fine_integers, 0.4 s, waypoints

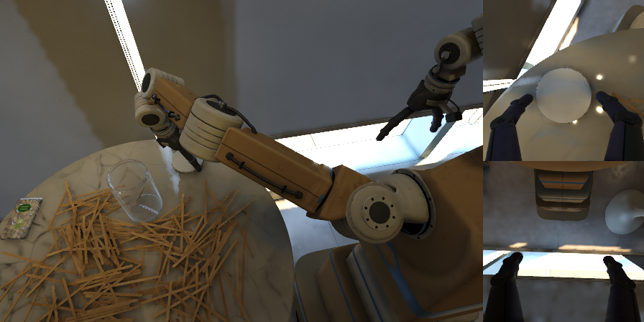R 284 13 167, 0 0 -100, 0 100 0, 126, tips 0 -74 146, 0 74 147. L 429 592 32, 13 -21 -97, -86 -52 0, 102, tips 0 61 147, 0 -58 148. Camera -140 518 728, 59 -10 -80, -19 -98 -1
28401,1310,16662,-5,-31390,32,12610,0,-7438,14612,0,7362,14674,42916,59182,3156,26162,-14772,3226,10242,0,6061,14660,0,-5841,14776

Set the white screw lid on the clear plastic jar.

28372,1279,16678,-6,-31390,30,12610,0,-7436,14613,0,7361,14675,42910,59187,1571,26171,-14779,3272,10821,0,6252,14569,0,-6233,14676
